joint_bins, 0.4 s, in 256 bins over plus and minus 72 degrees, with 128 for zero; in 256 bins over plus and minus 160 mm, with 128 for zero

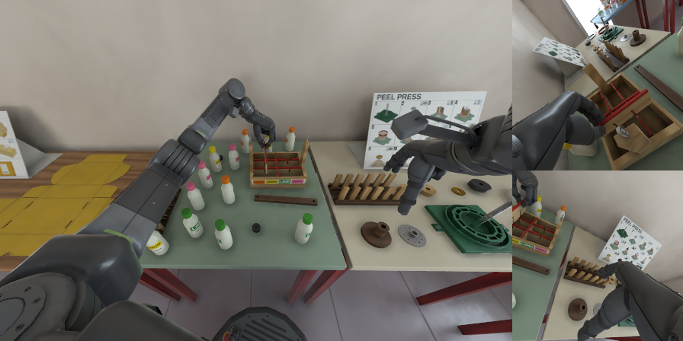R joints 138 47 -111 126 84 -74 78, 422 -157 240, 0 0 -100, 100 0 0, 96, tips 15 -12 123, 24 105 124, 6 106 125, -10 40 66, -21 39 59. L joints 79 23 -40 43 83 -91 -59, 632 203 121, -3 -5 -100, -30 95 -4, 0, tips 15 -39 125, 24 -55 125, 7 -54 126, -10 -41 58, -21 -42 52. Torso joints 269. Base. Camera 102 30 513, 67 27 -69, 35 -94 -2

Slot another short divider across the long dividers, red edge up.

128 128 128 128 128 128 128 255 128 128 128 128 128 128 128 128 128 128 128 128 128 128 128 130 126 127 122 128 126 125 0 128 128 128 128 128 128 128 127 128 128 127 128 128 128 128 128 128 128 128
